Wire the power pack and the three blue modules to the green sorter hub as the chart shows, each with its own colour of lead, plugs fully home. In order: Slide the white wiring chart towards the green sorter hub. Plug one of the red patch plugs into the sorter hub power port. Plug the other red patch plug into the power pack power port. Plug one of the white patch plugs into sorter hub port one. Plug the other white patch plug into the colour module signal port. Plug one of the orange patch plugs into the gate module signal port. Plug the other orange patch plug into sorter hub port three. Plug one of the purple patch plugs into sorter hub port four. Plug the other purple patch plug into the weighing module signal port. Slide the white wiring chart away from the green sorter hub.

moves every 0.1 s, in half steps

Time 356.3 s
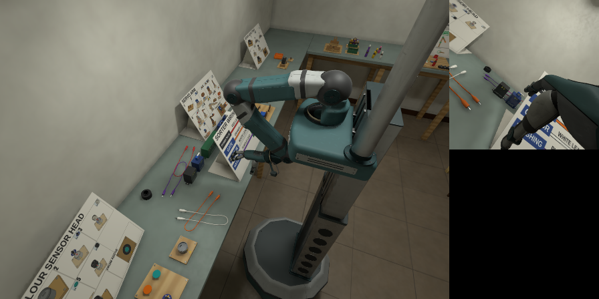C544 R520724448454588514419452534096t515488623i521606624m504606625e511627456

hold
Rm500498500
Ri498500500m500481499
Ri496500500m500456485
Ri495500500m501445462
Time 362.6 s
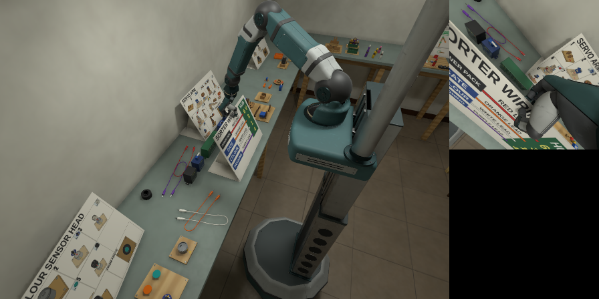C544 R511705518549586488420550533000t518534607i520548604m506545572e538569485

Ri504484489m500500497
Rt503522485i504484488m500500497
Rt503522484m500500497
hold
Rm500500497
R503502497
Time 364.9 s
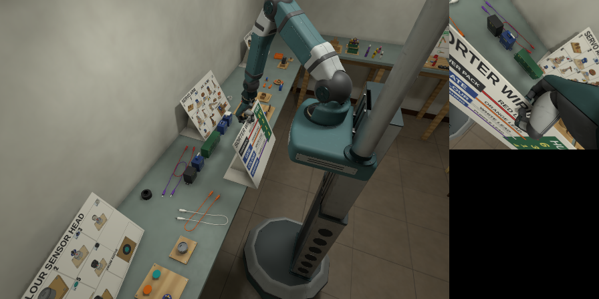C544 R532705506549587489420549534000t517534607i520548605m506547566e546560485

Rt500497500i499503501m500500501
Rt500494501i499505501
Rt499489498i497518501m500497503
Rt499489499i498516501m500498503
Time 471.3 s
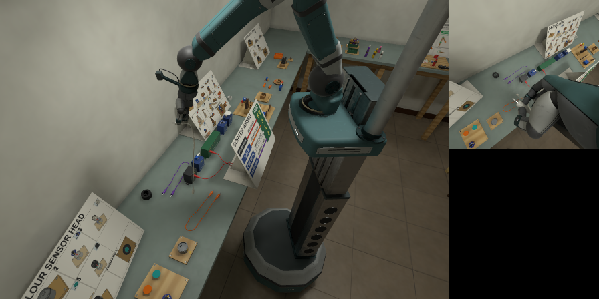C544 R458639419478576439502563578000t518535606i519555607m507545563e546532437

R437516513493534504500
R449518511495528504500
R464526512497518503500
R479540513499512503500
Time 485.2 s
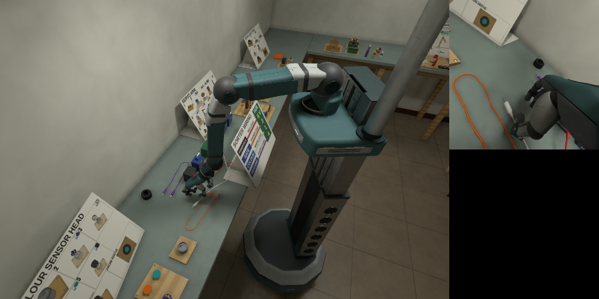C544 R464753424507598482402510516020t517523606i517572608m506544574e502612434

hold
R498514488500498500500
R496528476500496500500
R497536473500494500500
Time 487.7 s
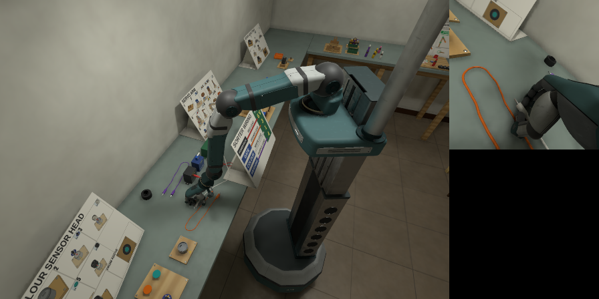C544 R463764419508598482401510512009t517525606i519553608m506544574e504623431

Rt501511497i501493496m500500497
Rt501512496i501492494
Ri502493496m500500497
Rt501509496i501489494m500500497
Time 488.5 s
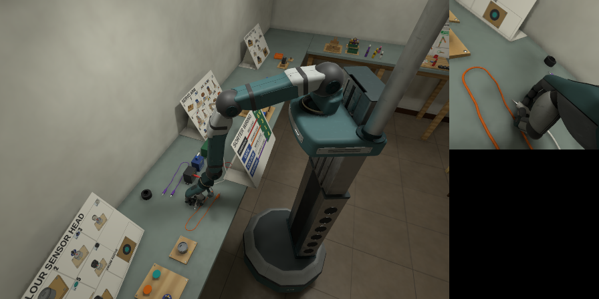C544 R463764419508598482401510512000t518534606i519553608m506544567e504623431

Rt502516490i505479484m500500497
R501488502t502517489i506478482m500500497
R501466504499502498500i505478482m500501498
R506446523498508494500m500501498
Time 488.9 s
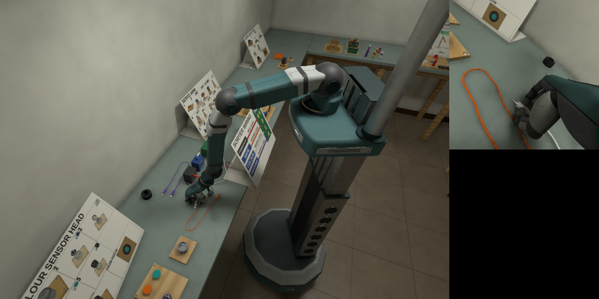C544 R464761419508598482401511512000t518534606i519553608m506544564e503620431

R516434554498516488500
R527434582498524482500
R534436601497532478500
R535442611495538479500
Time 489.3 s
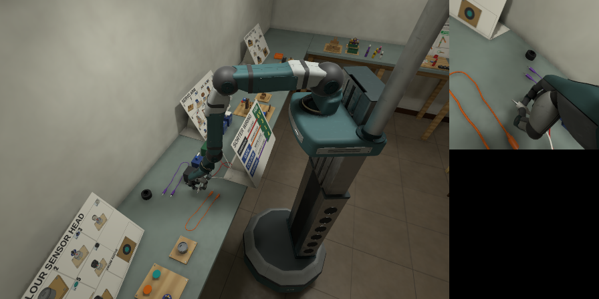C544 R469747434516596478407522528000t518534606i519553608m506545563e502604441

R535448617493540479500
R537458625494546481500
R537468629490550484500
R536478633492554488500
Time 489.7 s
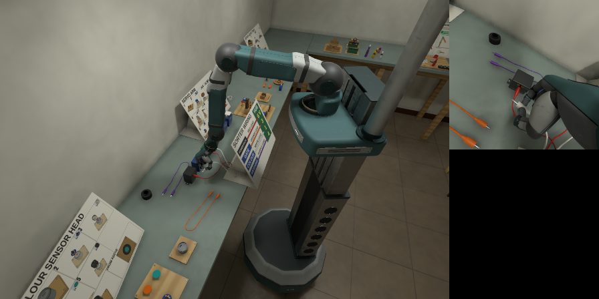C544 R476738458518593467424535555000t518534606i519553608m506545563e505592459

R537488637491556492500
R537496637492558494500
R539500637491560497500
R541506636491560497500
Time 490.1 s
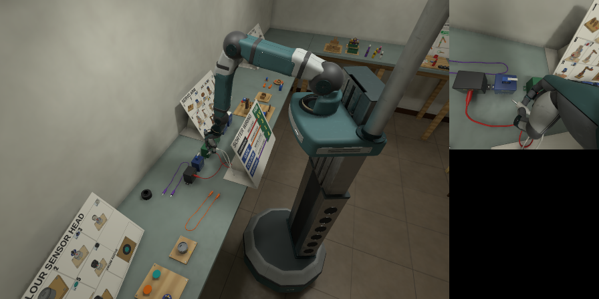C544 R483736485505589455454542578000t518534606i519553608m506545563e512591480

R546510637493556498500
R551514635493554498500
R556518631493554498500
R561524627493552498500t501517489i506478481
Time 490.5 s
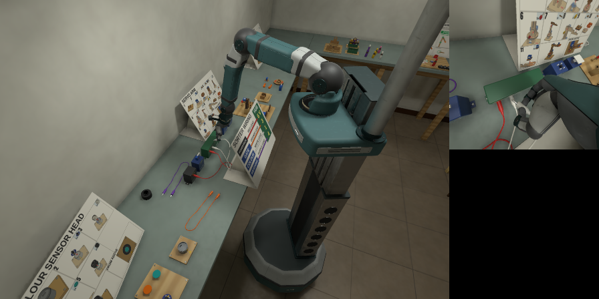C544 R492738512488587451489548587000t518534606i519553608m506545563e523595497

R565528624493550498500
R567530623494548500500
R568532621496546499500
R565534611496542499500
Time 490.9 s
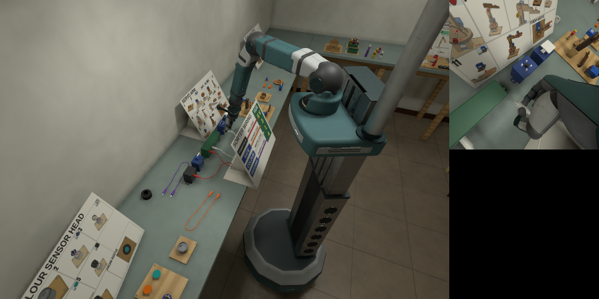C544 R504744537472584454521552583000t518534606i519553608m506545563e536603510

R555534595496536499500
R536536570496526499500
R515540539498514501500
R502534518
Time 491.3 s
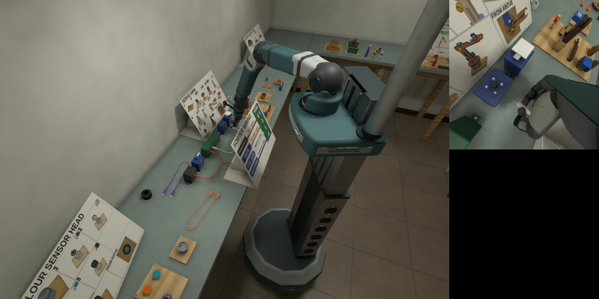C544 R512752552464583458536554576000t518534606i519553608m506545563e544615515

hold
hold
R502500499
hold
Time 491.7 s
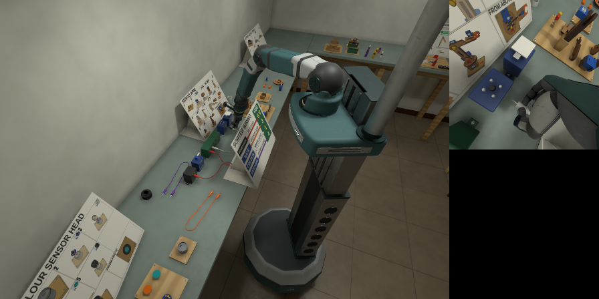C544 R512754553463583458536554576000t518534606i519553608m506545563e544617515

hold
hold
Rt500516489i506478480
hold
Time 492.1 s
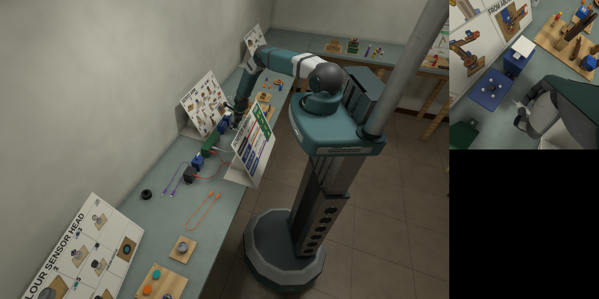C544 R512754553463583458536554576000t518534606i519553608m506545563e544617515

hold
hold
hold
hold
R494502502503498503500
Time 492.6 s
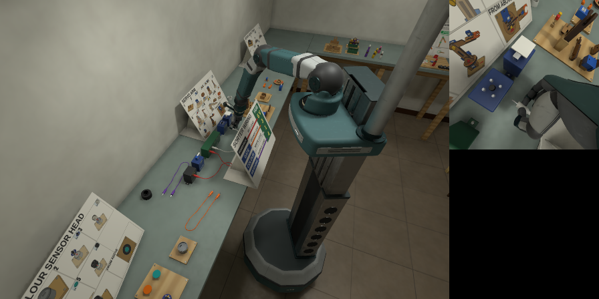C544 R512754553463583459536554576000t518534606i519553608m506545563e544617515

R491502503508494504500
R489502504509492503500
R487502506509492503500
R487502506508494504500
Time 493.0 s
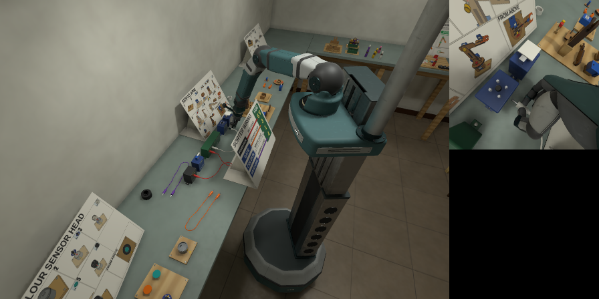C544 R509755554463585462530550581000t518534606i519553608m506545563e544618515

R489502504505496503500
R489500504
R489500504
hold
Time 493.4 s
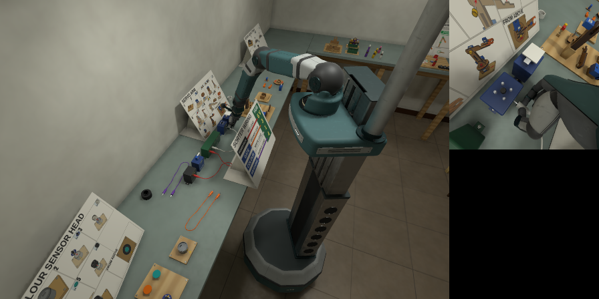C544 R507755555463585462529549582000t518534606i519553608m506545563e543619514

hold
Rt500516491i506477480
hold
hold
hold
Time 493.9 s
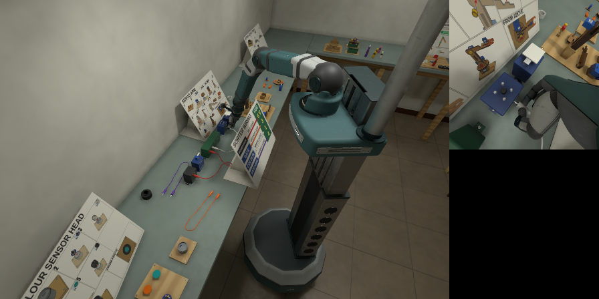C544 R507755555463585463529549582000t517534606i519553609m506545563e543619514

hold
R496498501
R496498501497500499500
R496500501495500497500
R496500501495498497500
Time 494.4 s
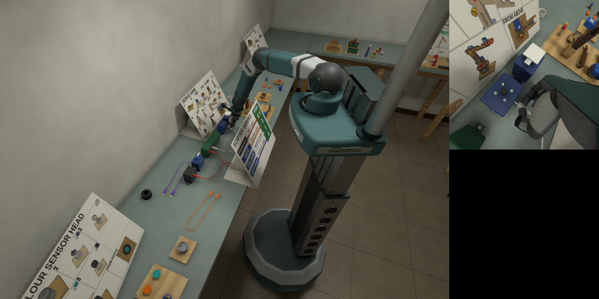C544 R507755555464585461530550581000t517534606i519553608m506545563e543620514

R492500503
R487500504
R483498506
R482498504
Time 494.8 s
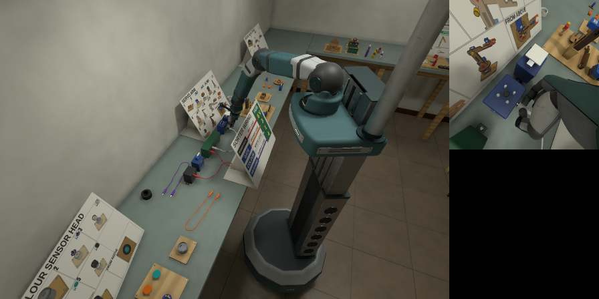C544 R506755556464584460530551581000t516534606i519553608m506545563e543621513

R479498507500500500500
R477498508
R479498507500498500500t505518488i505478483
R484498508
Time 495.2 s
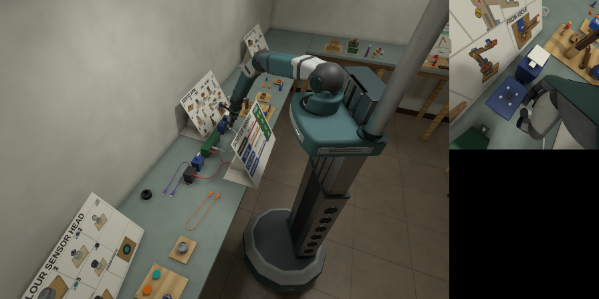C544 R504755556464584459530552580000t514535606i519554609m506545563e542622513

R489498506
R500500500
R500500500
hold
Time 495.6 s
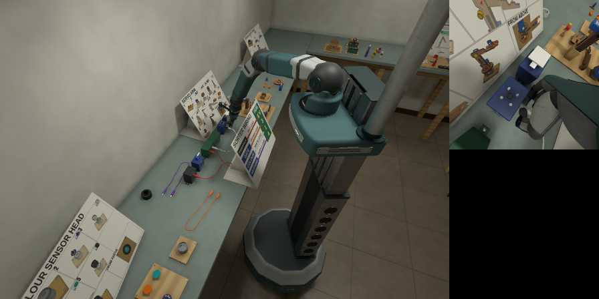C544 R504755556465584460530551581000t516535606i519554609m506545563e542621513

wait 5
R500500500500500500500
R502500499
hold
hold
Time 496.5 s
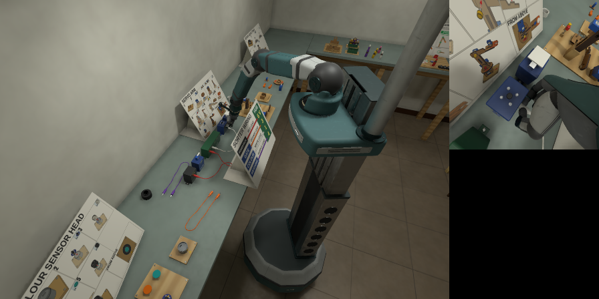C544 R504755556465584460530551581000t516535606i519554609m506545563e542621513

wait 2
Rt501510495i502488492
Rt499500500i500499500
Rt500498500i500502500
Rt500495501i499503500
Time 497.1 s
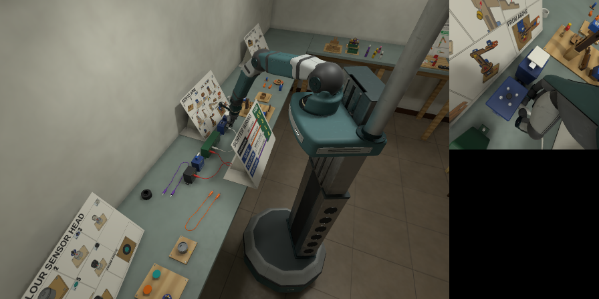C544 R504755556465584460530551581002t516533607i519555610m506545563e542621513

Rt500491500i498512498m500499503
Rt501490501i498513498m500499507
Rt501496499i499508499m500498507
R500500500t501503499i500501500m500500506
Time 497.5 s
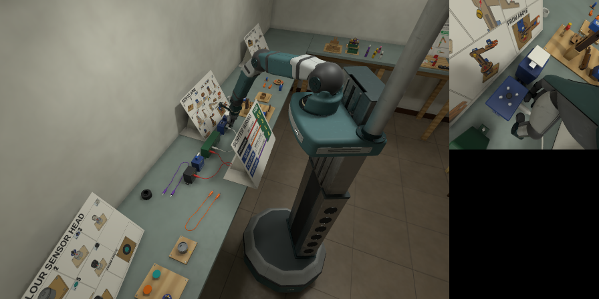C544 R505755556465584460530551581017t516524607i517568608m506543569e542621513

R503494501m500500505
R508484506500502500500
R516472505500504500500i500499500
R525464500500504500500m500500501
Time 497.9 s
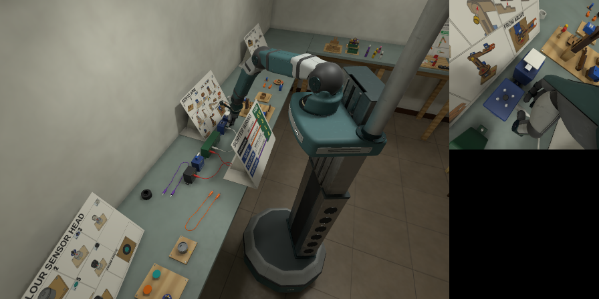C544 R506752557464584460531551580012t517528606i517566608m506543573e543618514

R526462496500504500500
R521468495500504500500
R513480496
hold
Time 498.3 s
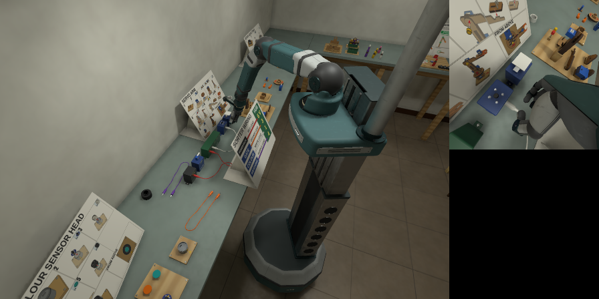C544 R511745556463584461533551580011t517528606i517566608m506543574e544609516

hold
hold
hold
hold
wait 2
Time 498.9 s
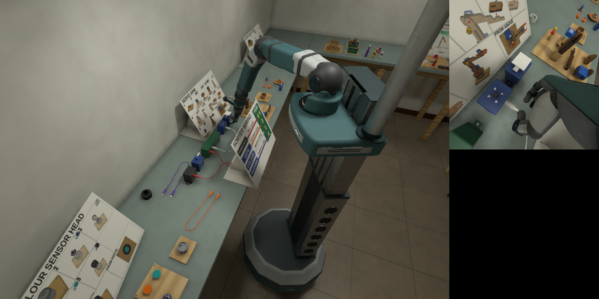C544 R511745556463584461533551579011t517528606i517566608m506543574e544609516

R501492491499488496500t500494501i499506500
R501482478497474492500
R501472466497458491500t500495500
R499468454496442487500
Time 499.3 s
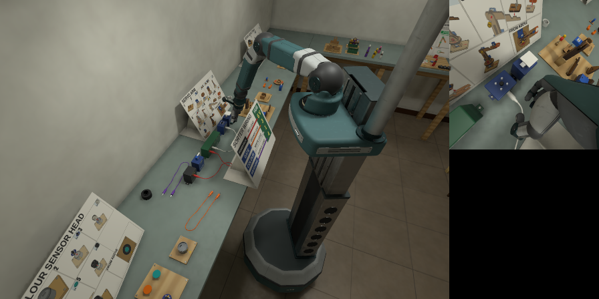C544 R512741550478585453517551584020t517523607i517571608m506543574e543605515

R496466444494432487500
R494470437493426485500
R489476434492422488500
R483482432492418488500
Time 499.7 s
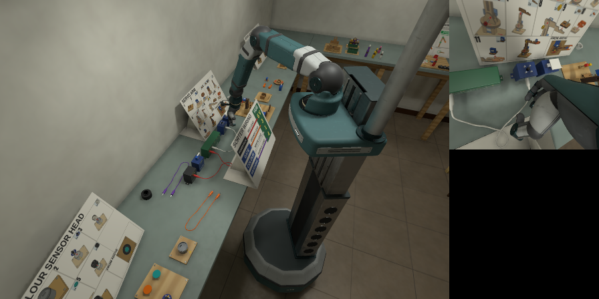C544 R511735537514583447475555579020t517522606i517572608m506543574e539597512

R478488427491416491500
R475496424491416491500
R471504421491416492500
R470508422491416492500
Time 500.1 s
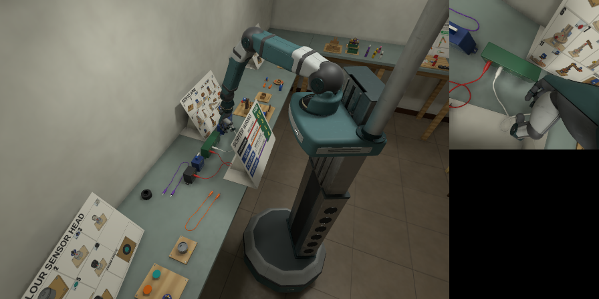C544 R507735521549578462437562547020t517522606i517572608m506543574e529596504

R469512420489414493500
R468514418489412493500
R468516418490412495500
R473516418488414496500
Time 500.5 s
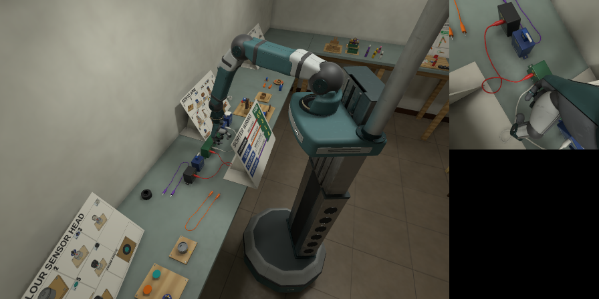C544 R501738504567574495426567496020t517522606i517572608m506543574e519599492

R475516418487412494500
R477516419485412494500
R478516421485412494500
R482514422484412495500
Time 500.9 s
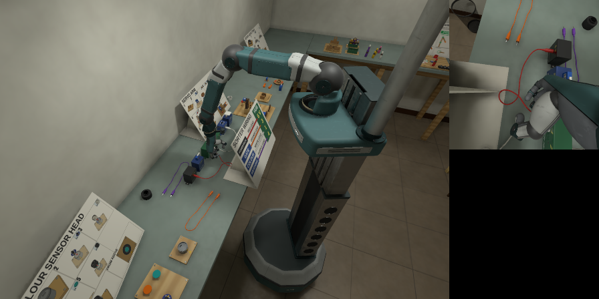C544 R495741488561573531448566446020t517522606i517572608m506543574e510603478

R485514423483412493500
R485514425480414492500
R486514427480416492500
R488514426480416490500
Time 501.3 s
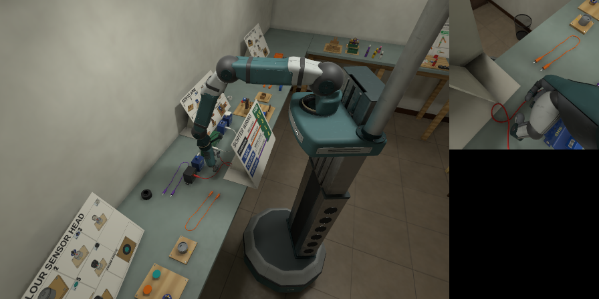C544 R491744472538576553497558419020t517522606i517572608m506543574e504607463

R489514428478416491500
R487512430477418489500
R488514432475420487500
R488514432475420487500
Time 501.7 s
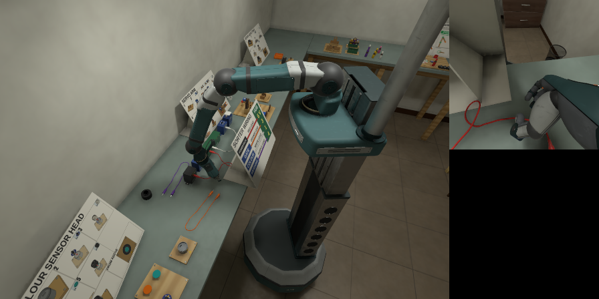C544 R488747456511583554551542425020t517522606i517572608m506543574e502612448

R488514432473422488500
R486512433472424486500
R487512435472426484500
R485514436472428484500
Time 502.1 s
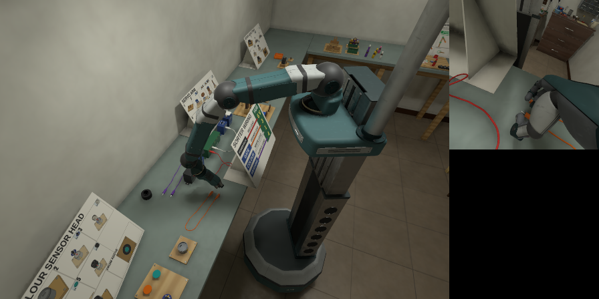C544 R484750441494593537588522459020t517522606i517572608m506543574e503618436

R486514439472434486500
R486514446473442490500
R489510461479456494500
R494506475486470496500
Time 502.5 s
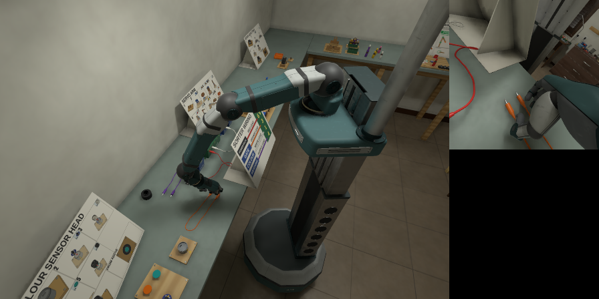C544 R481753430490598517599511493020t517522606i517572608m506543574e505624428

R496502489493486498500
R499502498
hold
hold
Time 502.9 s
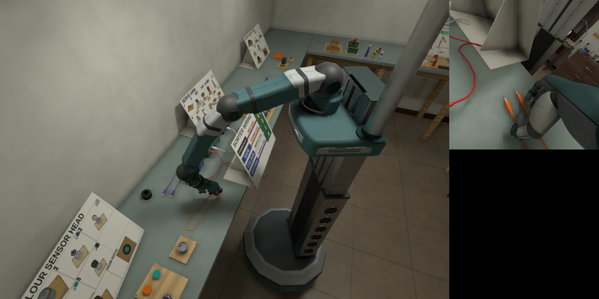C544 R481753429491598515599510496020t517522606i517572608m506543574e505625427

hold
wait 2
R502512512500502500500
R502526525500506500500
R504538530500508500500
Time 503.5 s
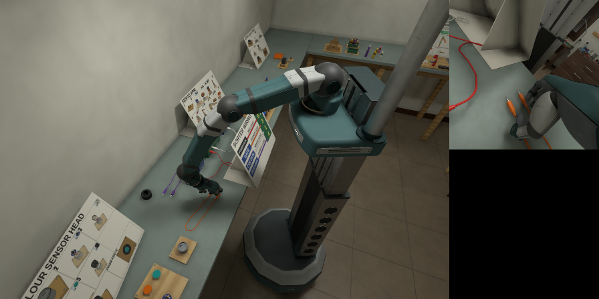C544 R481756431491598515599510494020t517522606i517572608m506543574e505628429

R503540527500506500500
R503536514
R501528504501502502500
R502520499
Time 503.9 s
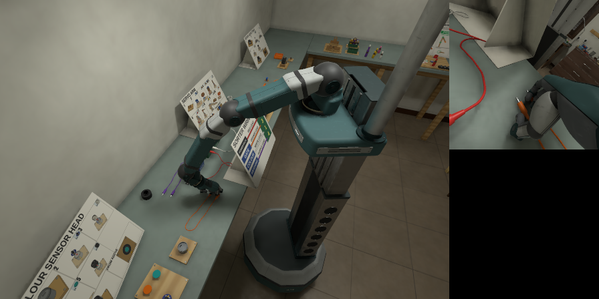C544 R482762435492599515599509491019t517522606i517570607m506543574e507636432

hold
hold
hold
Ri499503503
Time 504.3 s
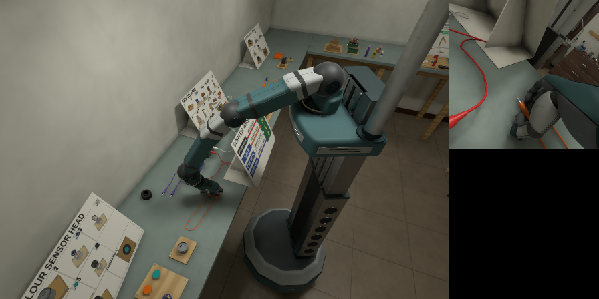C544 R482762436494599515599508491019t517522606i517570606m506543574e508637433

hold
Rt500505500i500498503
Ri500497501
Ri500496501
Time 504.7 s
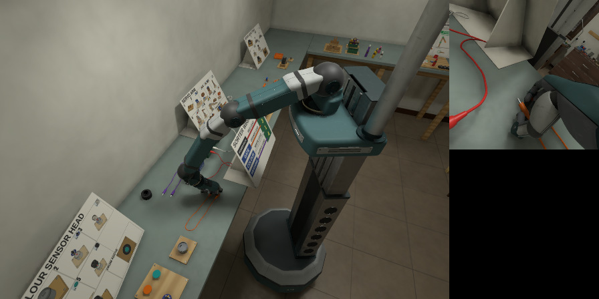C544 R482762436494599515599508491014t517526607i518566607m506543574e508637433

Rt500503500i500497501
R502510493i500496501
Rt500502500
Rt501503500i501496501
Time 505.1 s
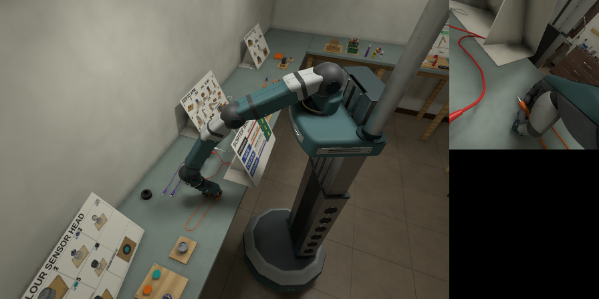C544 R482764435492598515599510491008t517529607i518562607m506543574e508638432

Rt501504500i501496501
Rt500504500i500496501
Rt500504499i500495500
Rt500502498i500497498
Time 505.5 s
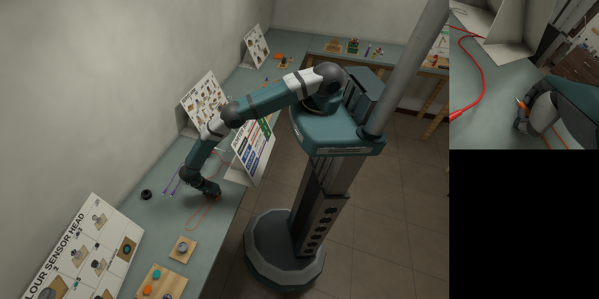C544 R482764435491598515599510491003t517533607i519557608m506543574e508637432

Rt501511494i502490494m500500498
Rt503519489i504484488m500500497
Rt503520488i504483488m500500497
Rt503520488i504481487m500500497
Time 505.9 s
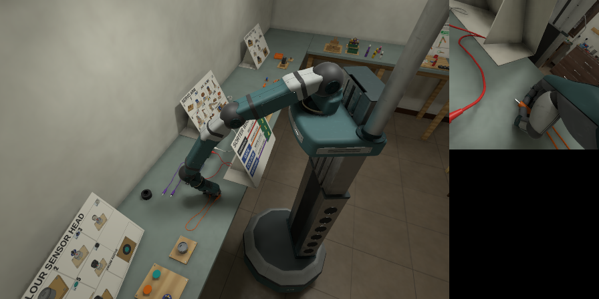C544 R482764435491598515599510491000t518535605i519556606m506543571e508637432

Rt502517492i503483490m500500497
Rt502512494i503486492m500500497
Rt501508496i501490494m500500497
Rm500500497
